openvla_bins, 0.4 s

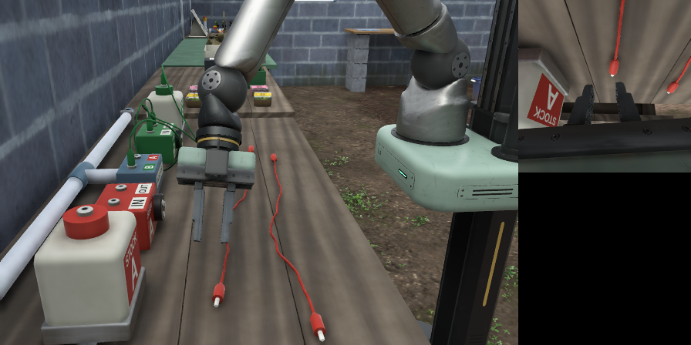R -68 88 642, -5 97 -24, 99 8 10, 28. Base. Camera 397, 0 -93 -37

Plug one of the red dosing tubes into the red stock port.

137 158 112 97 154 117 64 128 128 128
